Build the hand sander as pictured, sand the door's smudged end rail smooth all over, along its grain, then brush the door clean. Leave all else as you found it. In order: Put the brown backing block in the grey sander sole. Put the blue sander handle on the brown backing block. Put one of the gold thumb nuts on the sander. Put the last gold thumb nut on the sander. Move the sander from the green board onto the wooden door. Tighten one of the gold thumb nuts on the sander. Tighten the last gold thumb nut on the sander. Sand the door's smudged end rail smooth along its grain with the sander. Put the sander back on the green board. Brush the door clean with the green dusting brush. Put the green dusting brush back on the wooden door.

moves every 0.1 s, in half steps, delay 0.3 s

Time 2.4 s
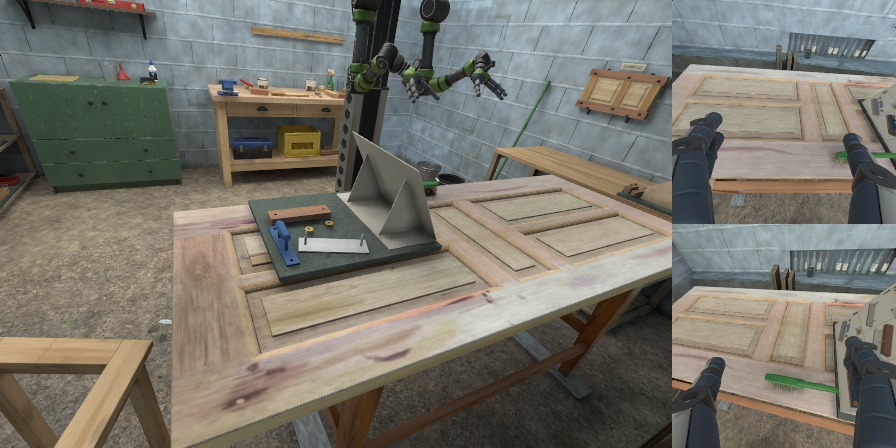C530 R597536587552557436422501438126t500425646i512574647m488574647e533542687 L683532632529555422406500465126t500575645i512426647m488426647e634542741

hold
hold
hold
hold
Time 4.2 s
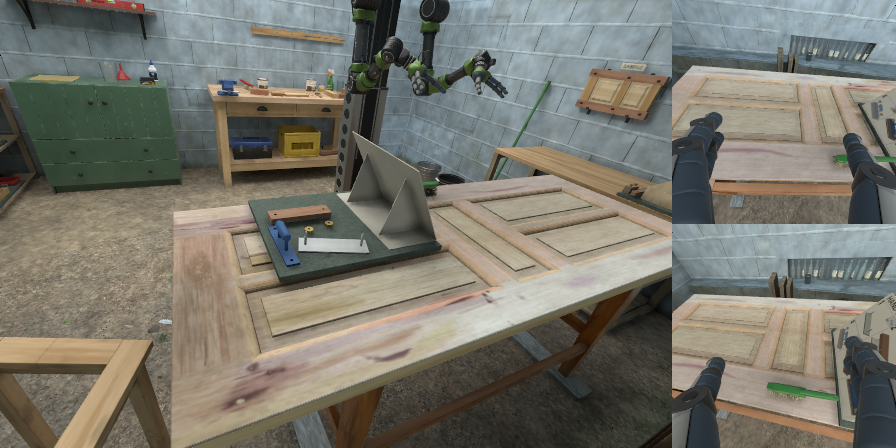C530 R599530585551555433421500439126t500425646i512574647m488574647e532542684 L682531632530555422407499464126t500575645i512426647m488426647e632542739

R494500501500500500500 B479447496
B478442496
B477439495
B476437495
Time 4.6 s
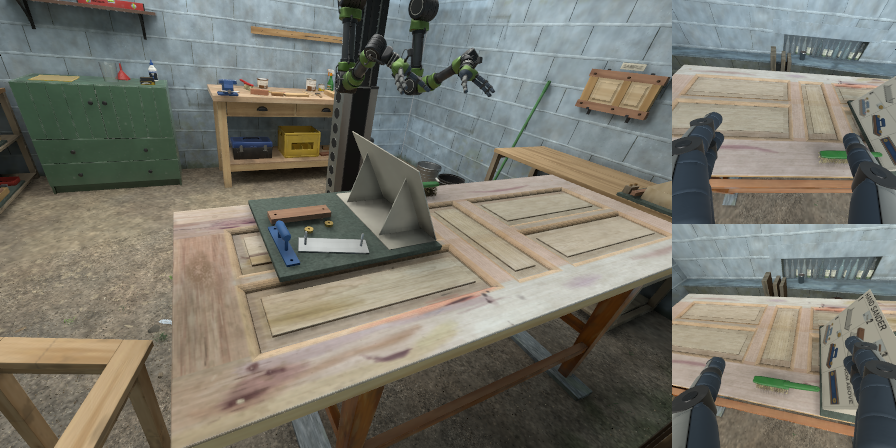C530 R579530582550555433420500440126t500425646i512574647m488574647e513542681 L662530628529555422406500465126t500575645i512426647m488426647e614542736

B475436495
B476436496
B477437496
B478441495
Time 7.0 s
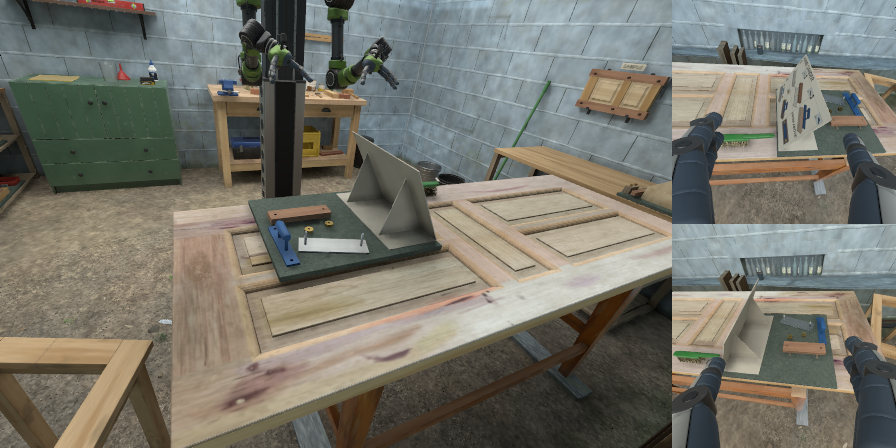C530 R459530556546555430417500445126t500425646i512574647m488574647e399542658 L545530597525555420404500470126t500575645i512426647m488426647e503542708

B499434495
B499435495
B499437495
B499441495
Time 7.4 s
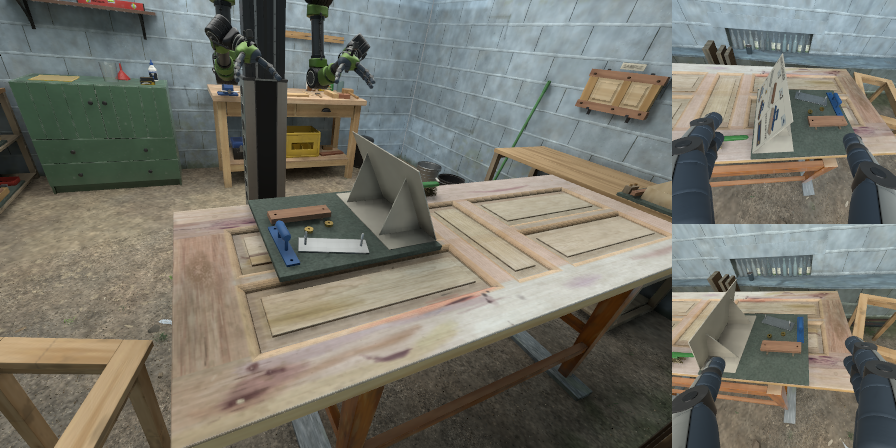C530 R431530544545555430416500446126t500425646i512574647m488574647e373542647 L518530584523555420404500472126t500575645i512426647m488426647e477542695

B500446496
B500451496
B499457497
B499464497
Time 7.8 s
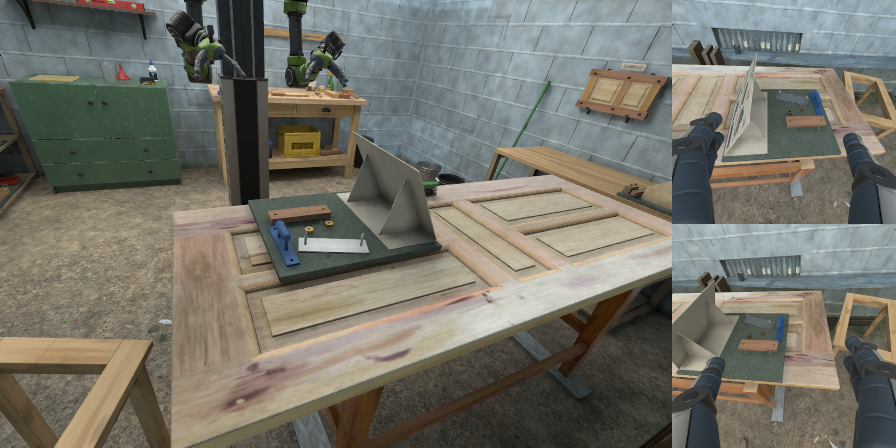C530 R404531533544555429415500447126t500425646i512574647m488574647e347542637 L491530571522555419404500473126t500575645i512426647m488426647e452542683

B500472498
B500479498
B500487499
hold
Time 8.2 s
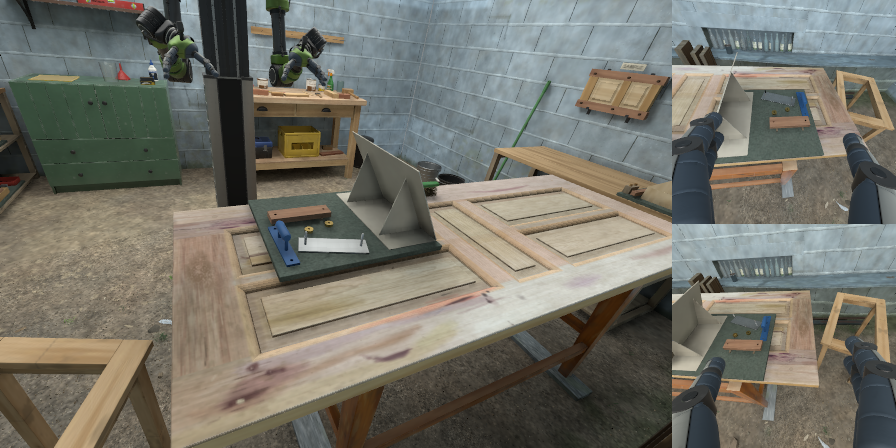C530 R384531525544555429415500448126t500425646i512574647m488574647e329542630 L472530562522555419403500474126t500575645i512426647m488426647e435542675

hold
hold
hold
hold
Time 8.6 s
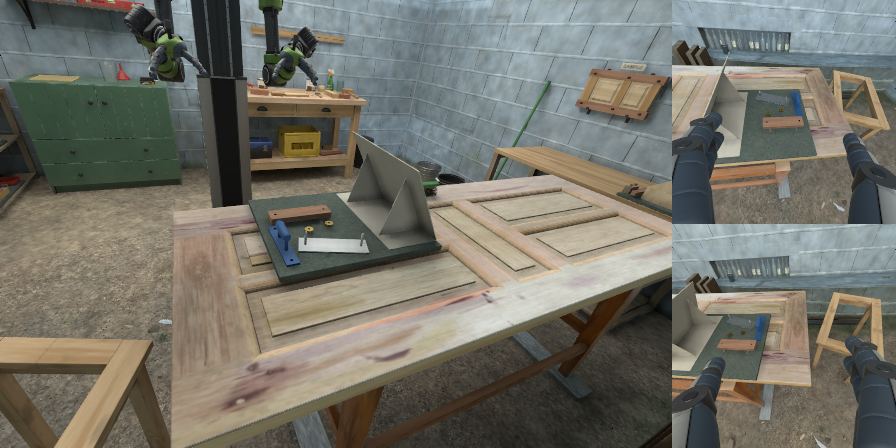C530 R378531522544555428414500448126t500425646i512574647m488574647e323542628 L466530560521555419403500474126t500575645i512426647m488426647e429542672

hold
hold
hold
hold
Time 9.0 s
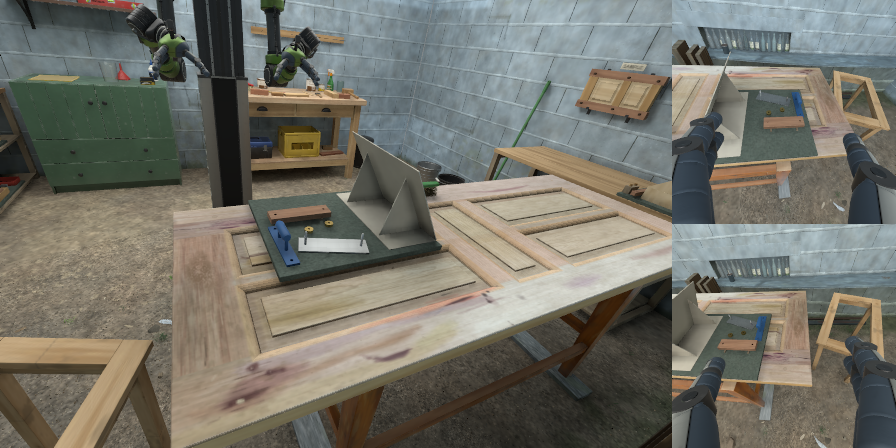C530 R380530523543555428414500448126t500425646i512574647m488574647e324542628 L467530560521555419403500474126t500575645i512426647m488426647e429542672

hold
B500500499
B502501495
B506502486
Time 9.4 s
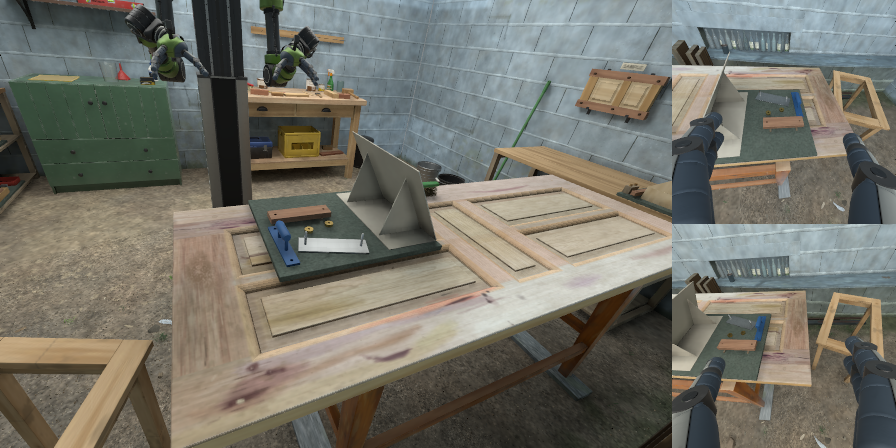C530 R379530523543555428414500448126t500425646i512574647m488574647e324542628 L466530560521555419403500474126t500575645i512426647m488426647e429542672

B510503476
B514504467
B517506458
B521507450
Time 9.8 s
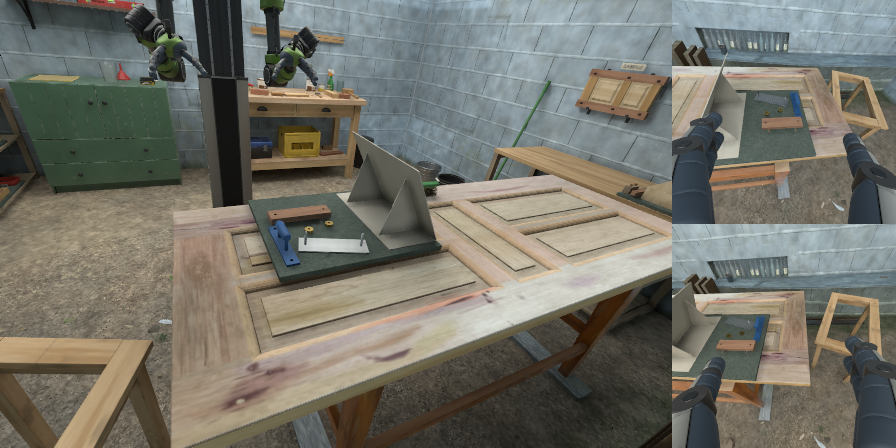C530 R377530522542554427413500450126t500425646i512574647m488574647e323542628 L465530558520555419403500476126t500575645i512426647m488426647e430542670

B524508442
B526508436
B528508430
B531508426
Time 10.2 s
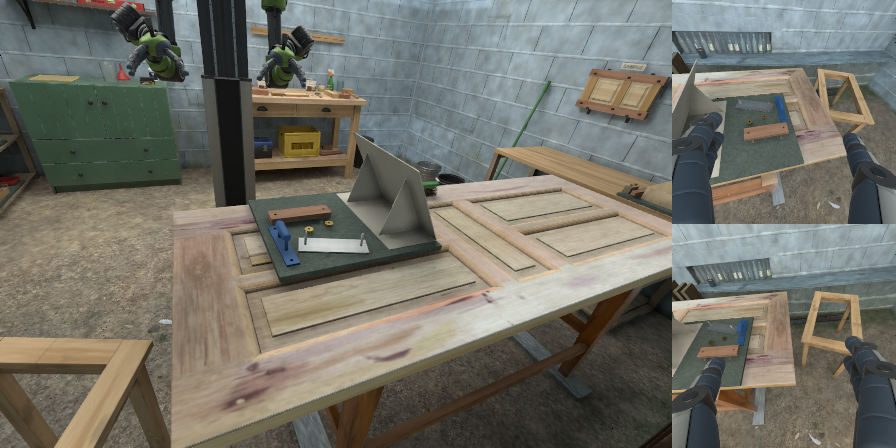C530 R363530515533555423408500461126t500425646i512574647m488574647e322542627 L454530540510555417401500488126t500575645i512426647m488426647e433541657

B532509422
B533510419
B534510418
B534509418
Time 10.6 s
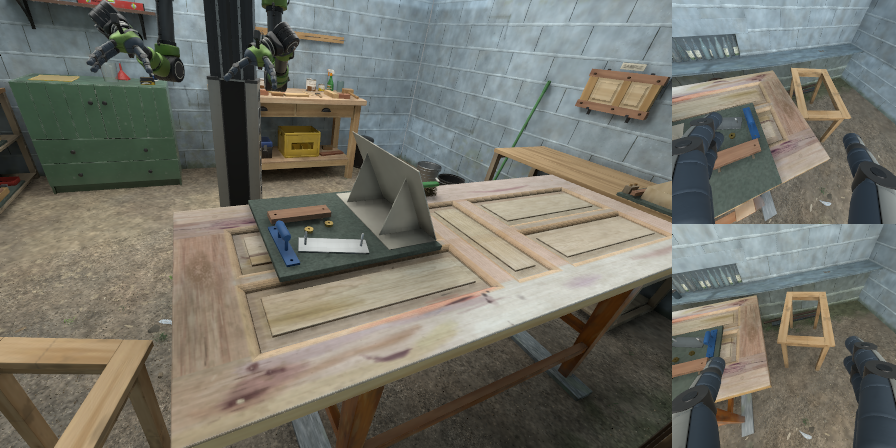C530 R337530509516555418402500480126t500425646i512574647m488574647e320542627 L432530515493555417400500509126t500575645i512426647m488426647e435541633

B533509419
B532509421
B531509424
B529509429
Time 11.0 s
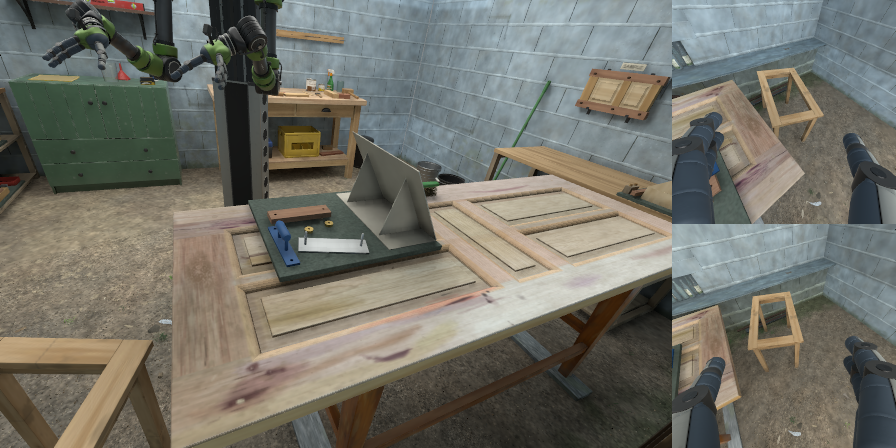C530 R306530509496555416400500505126t500425646i512574647m488574647e318542627 L399530491473555421405500533126t500575645i512426647m488426647e430541605

B527508434
B525507440
B522506447
B519505454
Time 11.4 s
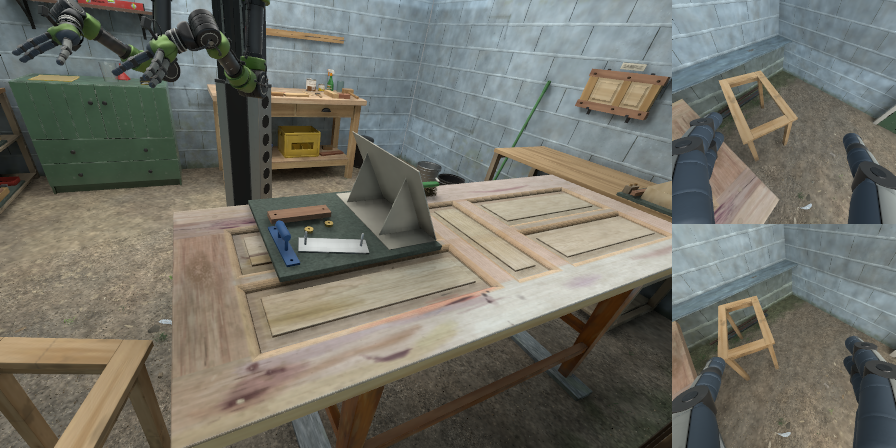C530 R276530515477555419404500527126t500425646i512574647m488574647e315542628 L363530477455555429415500553126t500575645i512426647m488426647e420542581

B517504462
B512504473
B507503484
B502503494
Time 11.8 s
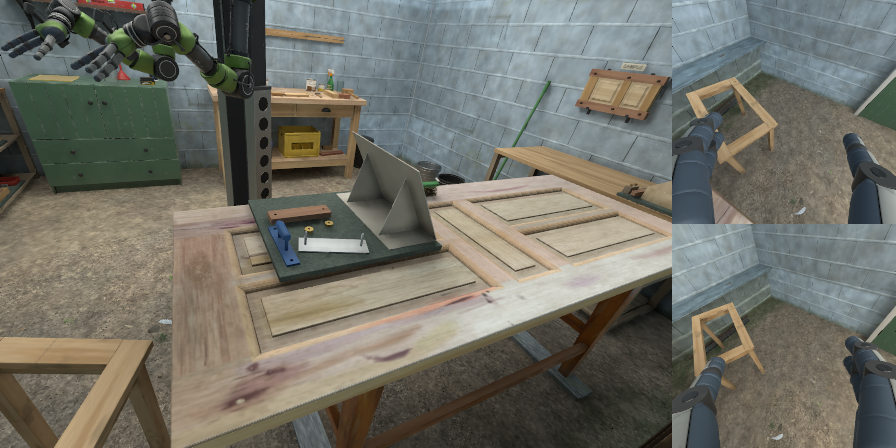C530 R257529527464554424409500542126t500425646i512574647m488574647e314541628 L337529475444554437425500566126t500575645i512426647m488426647e410541565

hold
hold
hold
hold
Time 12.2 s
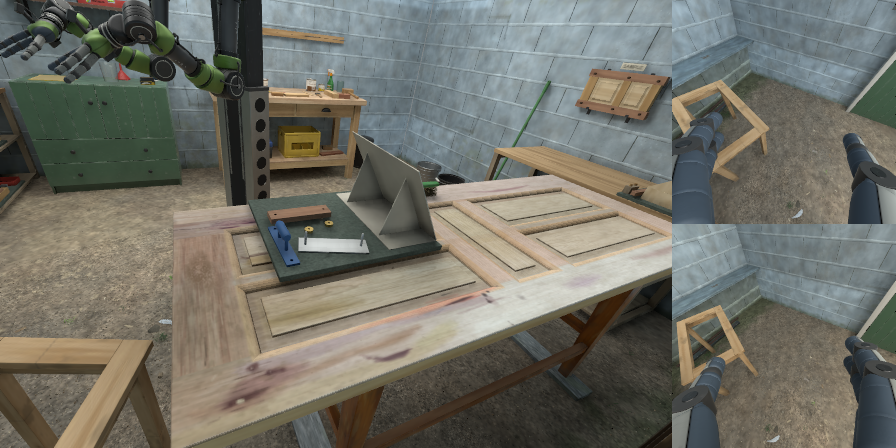C530 R250531527460555427412500548126t500425646i512574647m488574647e312541628 L326531470441555441429500571126t500575645i512426647m488426647e404541559

hold
hold
hold
hold
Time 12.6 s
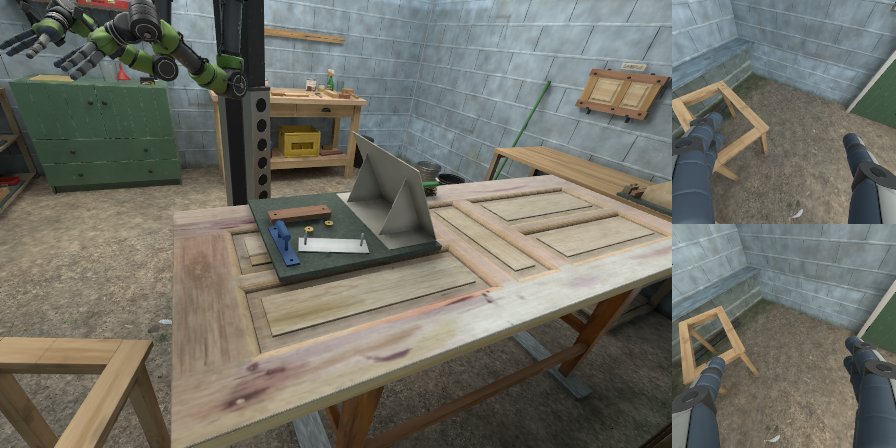C530 R252530529460554426412500548126t500425646i512574647m488574647e313542628 L328529473441554441429500571126t500575645i512426647m488426647e405541560

hold
hold
hold
hold
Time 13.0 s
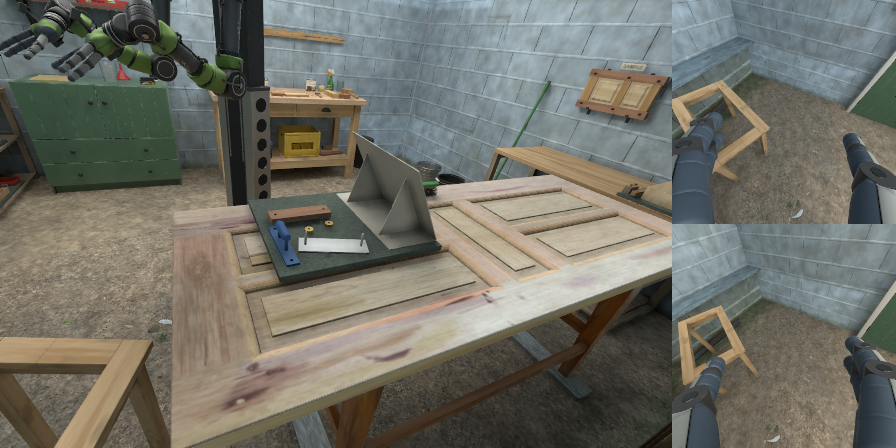C530 R251530528460555426412500548126t500425646i512574647m488574647e313541628 L327530472441555441429500571126t500575645i512426647m488426647e405541559

R500504496
R498510496e501508502 L498510496e500508504
R501518497e501518502 L501520497e500518504
R501530497e501530502 L501532497e500530504
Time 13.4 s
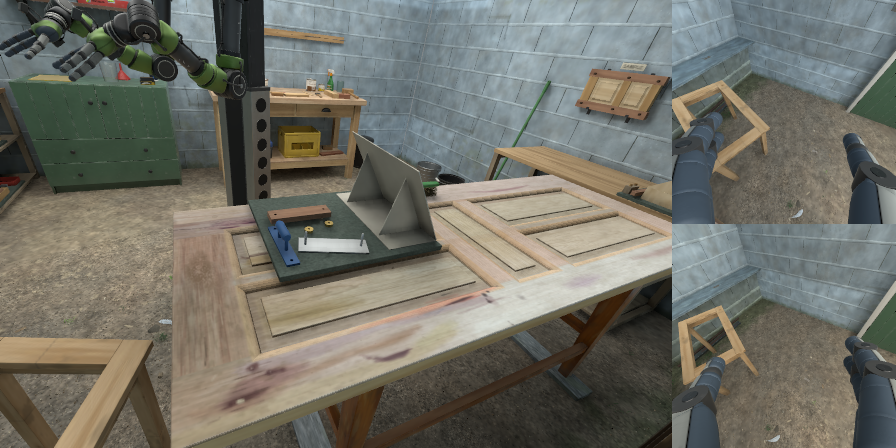C530 R251530528460554426412500548126t500425646i512574647m488574647e313541628 L328530472441555441429500571126t500575645i512426647m488426647e405541559

R503540496e501540502 L503542496e499540503
R500552496e501548502 L500552496e500548504
R500562496e503552505 L500562496e501552506
R500564496e504552505 L500564496e502554508
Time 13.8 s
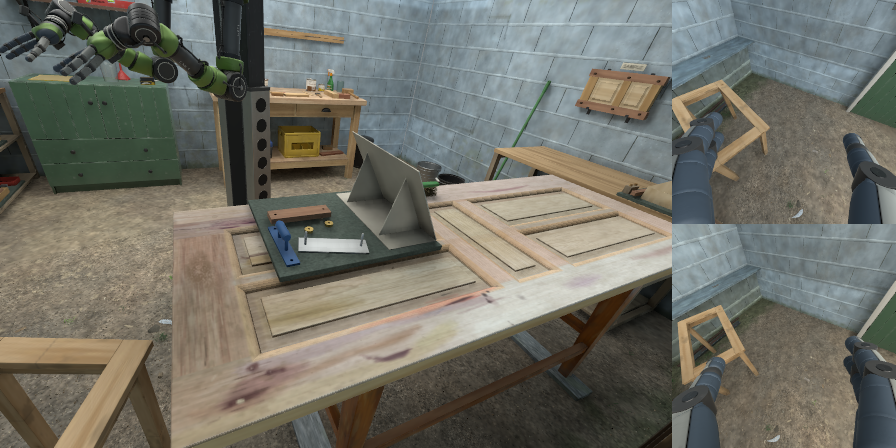C530 R251533528460554426412500548126t500425646i512574647m488574647e313544628 L327532472441555441429500571126t500575645i512426647m488426647e405544560

R501560497e503552505 L501560497e501552506
R501554497e501552502 L501556497e500552504
R501552497e501552502 L501554497e499552503
R500554496e501552502 L500554496e499552503
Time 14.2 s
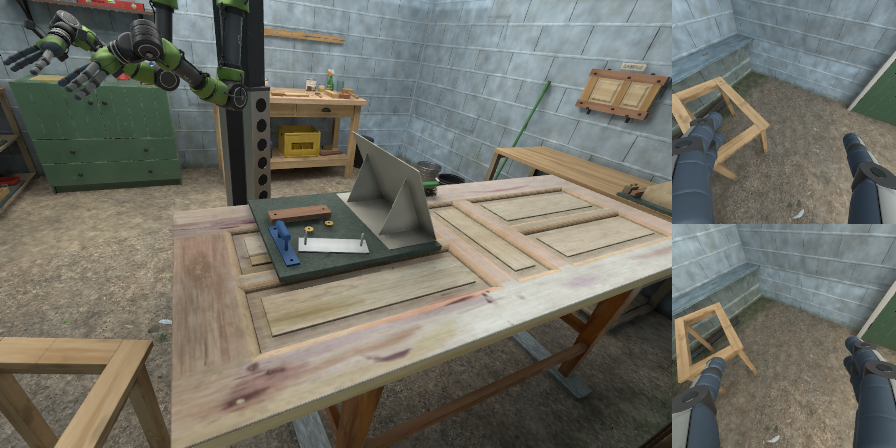C530 R251542528460554426412500548126t500425646i512574647m488574647e314552629 L327542472441555441429500571126t500575645i512426647m488426647e406552560

R500552496e500552500 L500552496e499552503
R500554496e501552502 L500554496e501552502
R501552497e498552501 L500552496e501552502
R501554497e501552502 L501554497e501552502
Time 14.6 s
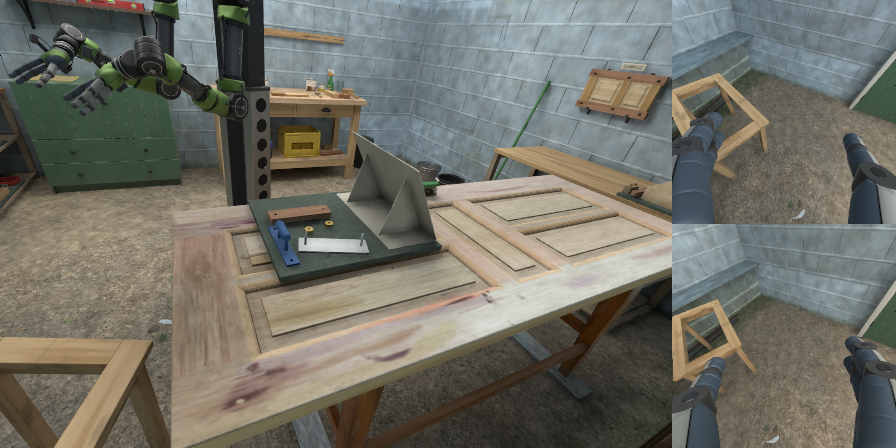C530 R251552528460554426412500548126t500425646i512574647m488574647e314561629 L327551472441555441429500571126t500575645i512426647m488426647e406561560

R501554497e501552502 L501556497e502552504
R500552496e501552502 L501554497e502552504
R500554496e501552502 L500554496e501552502
R500550496e498552501 L500552496e500552500
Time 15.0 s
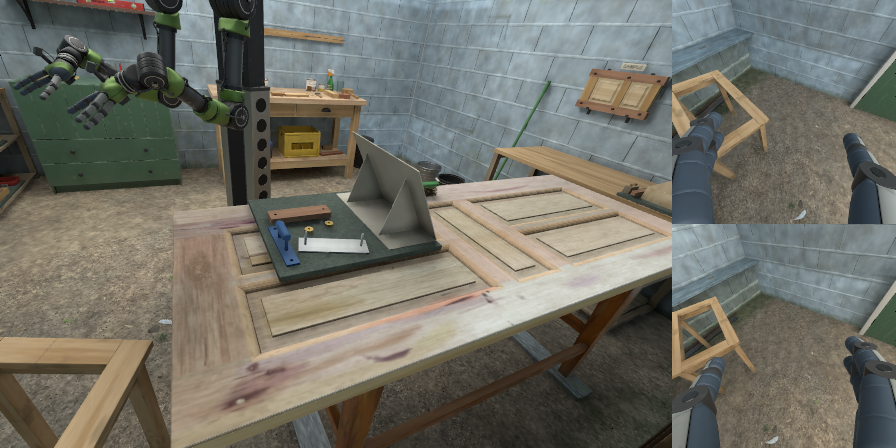C530 R251561528460554426412500548126t500425646i512574647m488574647e314571629 L327560472441555441429500571126t500575645i512426647m488426647e406570560

R501554497e501552502 L500556496e501552502
R501554497e501552502 L501554497e502552504
R501554497e501552502 L501554497e501552502
R501552497e500552500 L501552497e501552502
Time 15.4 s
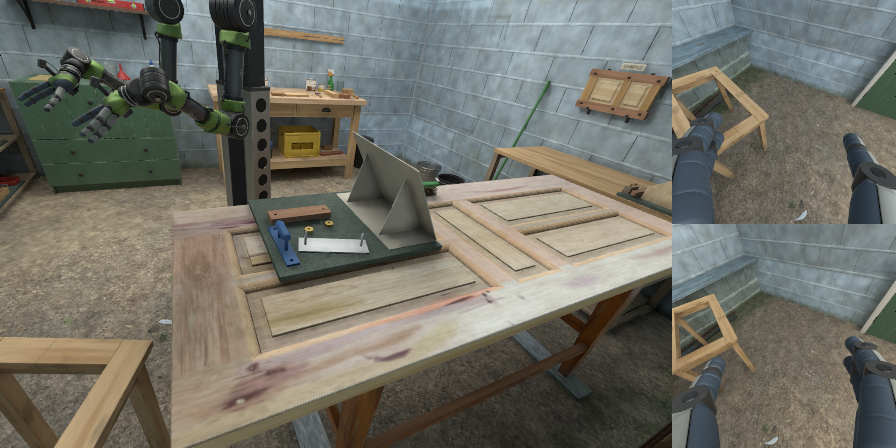C530 R251570528460554426412500548126t500425646i512574647m488574647e314580629 L327569472441555441429500571126t500575645i512426647m488426647e406579560

R501552497e501552502 L501554497e501552502
R500552496e501552502 L501554497e501552502
R500554496e501552502 L501554497e501552502
R500550496e498552501 L501550497e500552500
